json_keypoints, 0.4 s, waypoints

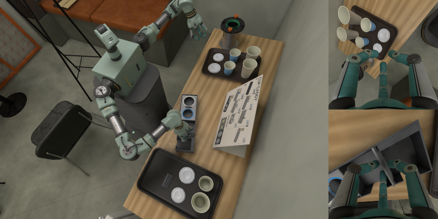R 525 -169 55, 23 3 -97, -62 -77 -17, 21, tips 0 -19 147, 16 10 147, -16 9 147. L 382 416 292, 41 0 -91, -45 -87 -20, 27, tips 0 22 147, 19 -11 146, -19 -11 146. Base. Camera 706 -468 1130, -32 33 -89, 88 45 -15
{"right": {"points": [497.0, -171.9, 171.4, 537.8, -153.0, 58.2, 512.3, -184.8, 51.3], "thumb": [0.0, -18.6, 146.5], "index": [16.2, 9.5, 146.7], "middle": [-16.5, 9.1, 146.8]}, "left": {"points": [332.8, 415.6, 401.8, 371.0, 395.3, 287.4, 392.4, 436.3, 297.0], "thumb": [0.0, 21.9, 146.6], "index": [18.9, -10.5, 146.1], "middle": [-18.6, -10.7, 146.1]}, "base": [0.0, 0.0, 0.000]}

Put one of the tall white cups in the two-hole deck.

{"right": {"points": [497.1, -171.7, 193.3, 537.6, -153.1, 80.1, 512.7, -184.2, 73.3], "thumb": [0.0, -19.0, 146.7], "index": [15.9, 9.4, 146.6], "middle": [-15.6, 9.4, 147.0]}, "left": {"points": [333.1, 415.7, 401.6, 371.2, 395.2, 287.1, 392.8, 436.6, 296.9], "thumb": [0.0, 21.9, 146.9], "index": [19.2, -10.6, 146.2], "middle": [-18.9, -10.8, 146.2]}, "base": [0.0, -0.2, 0.000]}
